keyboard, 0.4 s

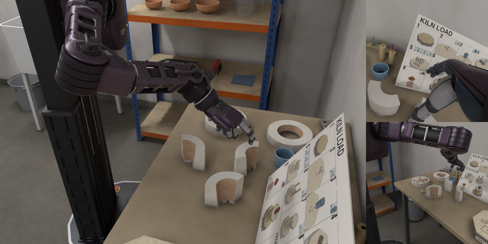R 125 522 716, 23 95 19, 79 -7 -60, 81, tips 13 -11 103, 20 89 104, 5 90 105, -8 34 55, -18 33 50. Base. Camera 712, -1 56 83, 100 2 0

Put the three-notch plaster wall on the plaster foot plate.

> d1 r2 w23 k8 q5 j9
